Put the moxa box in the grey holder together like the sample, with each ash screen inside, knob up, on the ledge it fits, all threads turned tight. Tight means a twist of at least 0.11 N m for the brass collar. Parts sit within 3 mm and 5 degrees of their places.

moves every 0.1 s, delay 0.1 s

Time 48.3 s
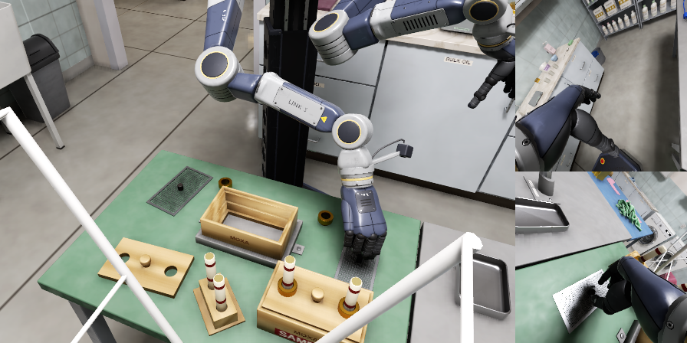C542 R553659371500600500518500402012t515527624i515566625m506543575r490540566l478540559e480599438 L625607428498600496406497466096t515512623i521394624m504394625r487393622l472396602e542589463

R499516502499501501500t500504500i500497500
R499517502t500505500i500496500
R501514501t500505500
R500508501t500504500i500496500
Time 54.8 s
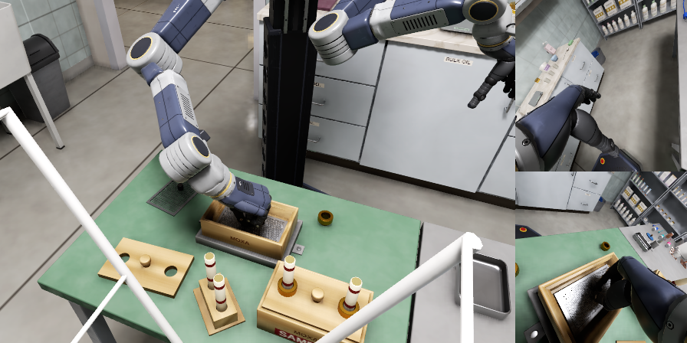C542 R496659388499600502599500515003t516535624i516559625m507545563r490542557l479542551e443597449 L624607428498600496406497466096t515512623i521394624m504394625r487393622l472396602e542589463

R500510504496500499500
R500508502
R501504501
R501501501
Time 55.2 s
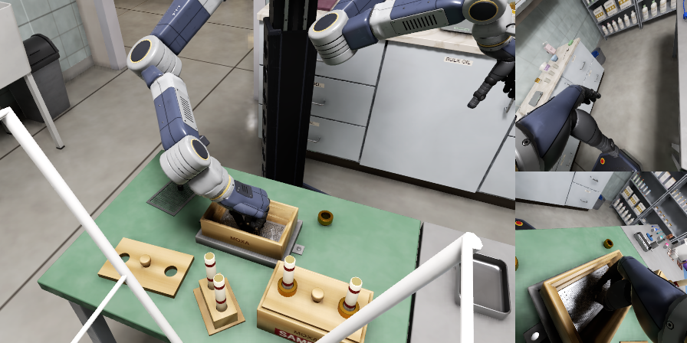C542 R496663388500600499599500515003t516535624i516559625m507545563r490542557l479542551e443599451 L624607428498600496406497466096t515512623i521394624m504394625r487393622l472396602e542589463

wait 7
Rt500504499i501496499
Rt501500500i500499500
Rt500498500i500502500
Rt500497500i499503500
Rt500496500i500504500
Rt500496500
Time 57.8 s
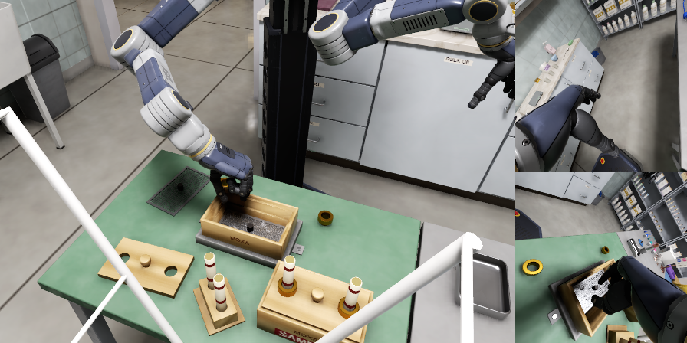C542 R484646398501598479599502515013t515527624i515566626m507544571r490539564l478540558e427601471 L624607428498600496406497466096t515512623i521394624m504394625r487393622l472396602e542589463

R464496535487499499500e488513560
R463503535490499499500r500501501l500500501e496512557
R463510533494499499500m499500502r500501501e502510550
R464516532497499499500r500501501l500499501e505508541 L501500501
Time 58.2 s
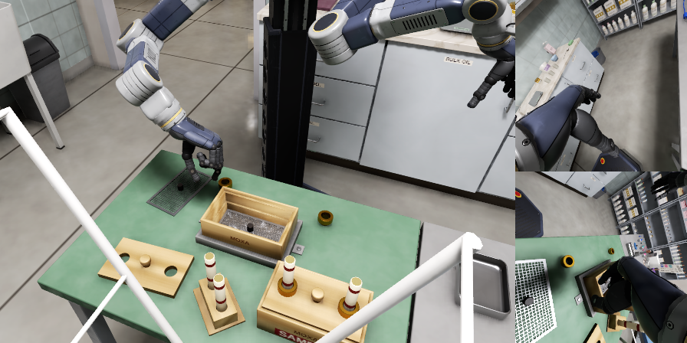C542 R469646410503593464599503516013t515527624i515566626m507544573r490540565l478540559e424606492 L624607428498600496406497466096t515512623i521394624m504394625r487393622l472396602e542589462

R466519530499499499500m500500501e506505534
R470519526501499499500
R476517521501499499500
R485516514
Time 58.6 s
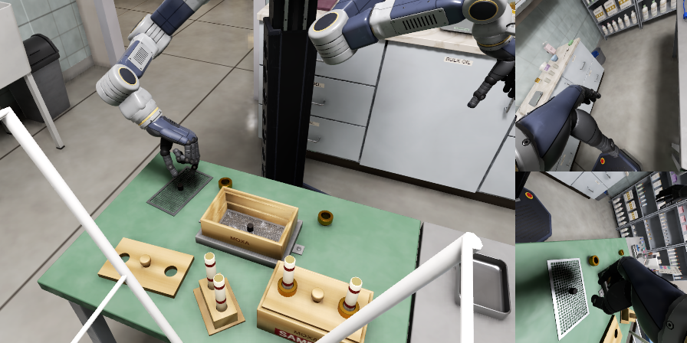C542 R454655423506592462599501517013t515527624i515566626m507544574r490540566l478539560e427609510 L624607428498600496406497466096t515512623i521394624m504394625r487393622l472396602e542589462

R494514507
R499510503
hold
R500500501500500500500
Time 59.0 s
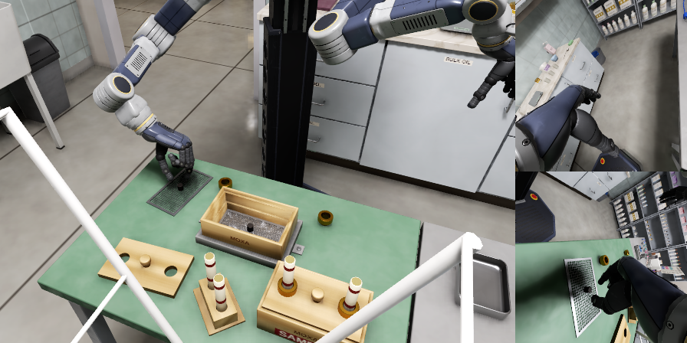C542 R452659424506592462598501517013t515527624i515566626m507544574r490540566l478539560e429610511 L624607428498600496406497466096t515512623i521394624m504394625r487393622l472396602e542589462

hold
hold
R501507500
R502515500501500500500t500504500i500495500
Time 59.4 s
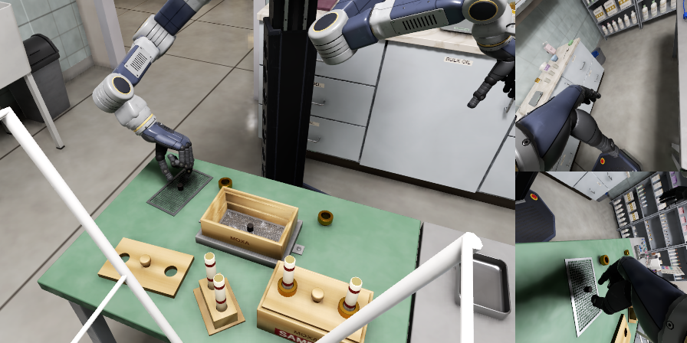C542 R452661424506592462598500517013t515527624i515566626m507544574r490540566l478539560e429610511 L624607428498600496406497466096t515512623i521394624m504394625r487393622l472396602e542589462

R502517500t499505500
R501513500i500495500
R500507501t500505500i501494500
Rt500505500i501494500
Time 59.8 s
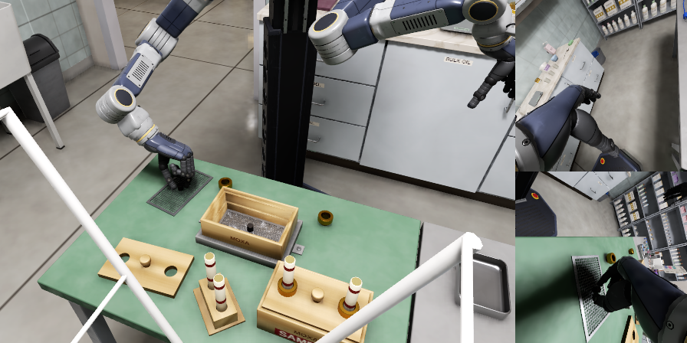C542 R452667424507593463598500517005t515532624i515561626m507544574r490540566l478539560e431612510 L624607428498600496406497466096t515512623i521394624m504394625r487393622l472396602e542589462

Ri501494500
Rt500502499i500497499
Rt501506498i501493497m500500499r500500499l501500499
Rt501508497i501491496m500500497r500500497l501501497
R501500501t501506498i501494498
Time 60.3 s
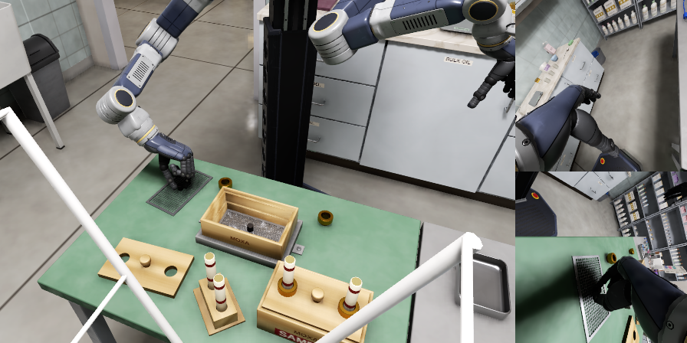C542 R452667424506593463598500517003t515533624i516558626m507544574r490540565l479539559e431612510 L624607428498600496406497466096t515512623i521394624m504394625r487393622l472396602e542589462

Rt501505499i501495499m500500497r500500497
Rm500500497r500500497l500500498
Rm500500497r500501498
R501498501
R501491501t501507498
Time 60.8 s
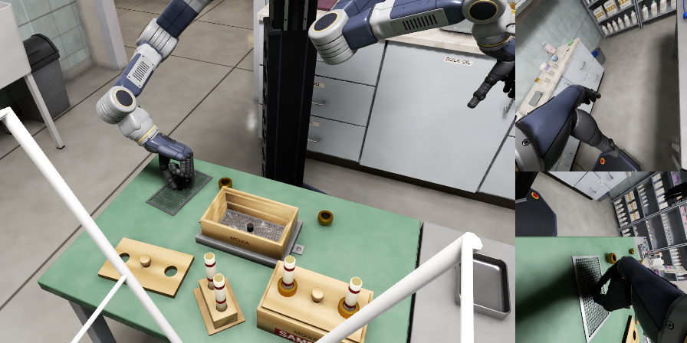C542 R452666424506593463598500517003t515533625i516558626m507544569r490541561l479540555e431612510 L624607428498600496406497466096t515512623i521394624m504394625r487393622l472396602e542589462

R501482500t500506499m500500499r500501499l500501499e493494501
R504473498499503500500e493493502
R509468495499507500500e496495502
R514472491499512500500
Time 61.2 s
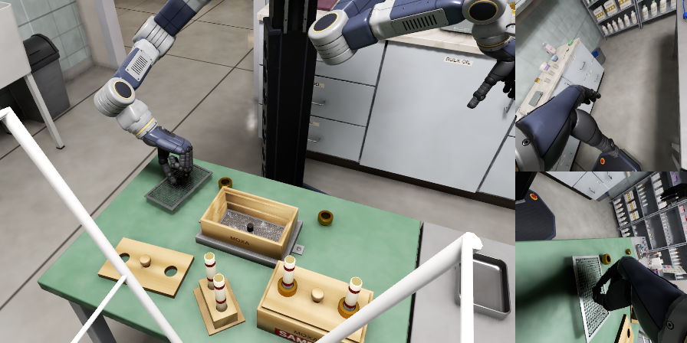C542 R453658423505593463599500514003t515533625i516558626m507544568r490542560l478541555e428610511 L624607428498600496406497466096t515512623i521394624m504394625r487393622l472396602e542589462

R519479488499515500500
R521483485499517499500
R521484485499518500500
R521485485498518500500
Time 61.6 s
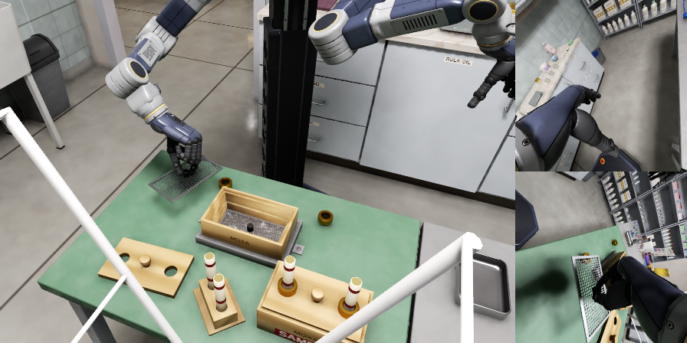C542 R460650418498592462600500494003t515533625i516558626m507544568r490542560l478541554e430611511 L624607428498600496406497466096t515512623i521394624m504394625r487393622l472396602e542589462

R521486486498517500500
R521487486499517500500
R521489485499518500500
R521491485498518500500
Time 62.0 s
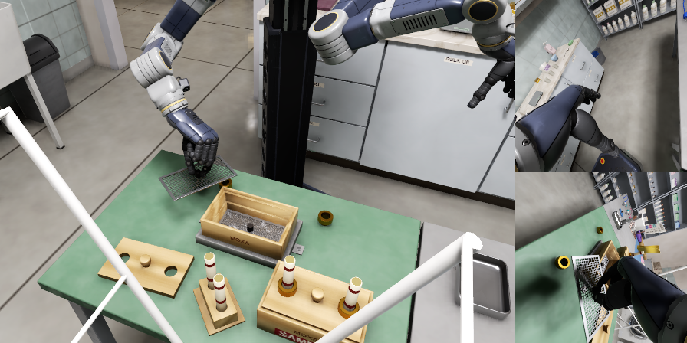C542 R469644411486592463594500465003t515533625i516558626m507544568r490542560l478541554e435616507 L624607428498600496406497466096t515512623i521394624m504394625r487393622l472396602e542589462

R521493485498518500500
R521495485499518500500
R521496485499518501500t501506498
R521499485499517501500t501507498i500494498
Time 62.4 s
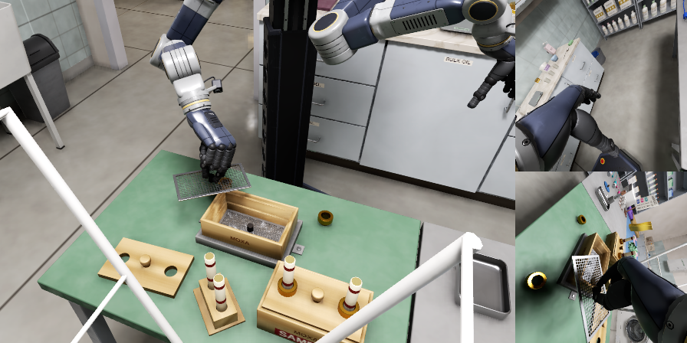C542 R478641404476591467581499441003t515533625i516558626m507544568r490542560l478541554e443621500 L624607428498600496406497466096t515512623i521394624m504394625r487393622l472396602e542589463

R520501485499517501500t502508498i501493498m500500499r499500499l500500499
R520503485498518501500t501508497i501492497m500500498r499500498
R520504485498518501500t501509497i501491497m500500497l500500498
R520505485499518501500r500501498l500501498
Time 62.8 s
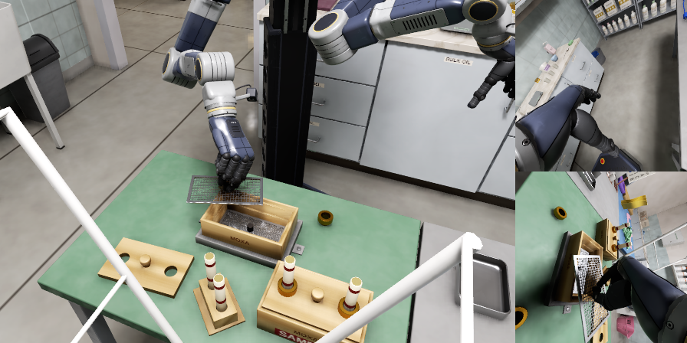C542 R486642397467590473563499422003t516534624i516558626m507544567r490542559l478541554e451625490 L624607428498600496406497466096t515512623i521394624m504394625r487393622l472396602e542589463

R520505485499518501500m500500498
R519505485499517501500
R518505486498516501500
R513506491498511500500t500507498i501493498
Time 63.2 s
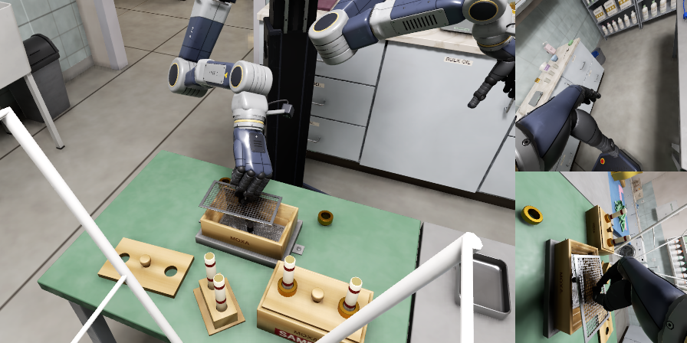C542 R494645390460590482540499408002t516534624i516558626m507544564r490542557l478542552e456624477 L624607428498600496406497466096t515512623i521394624m504394625r487393622l472396602e542589463

R507508497499505500500t500506498i501494498
R502505500t500505499i501495499m500500501r500500501l501499501
Rm500500502r500499502l501499502
Rm500500503
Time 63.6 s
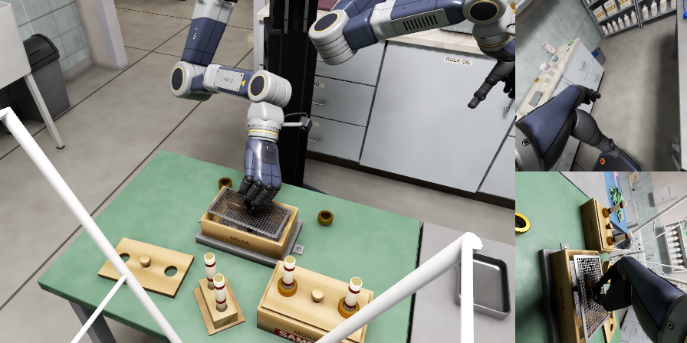C542 R497647388458590484533499406003t515534624i516559626m507544565r490542558l478541552e458624475 L624607428498600496406497466096t515512623i521394624m504394625r487393622l472396602e542589463

Rr500499502
R500500501
R500503501498498500500
R499505501497496500500
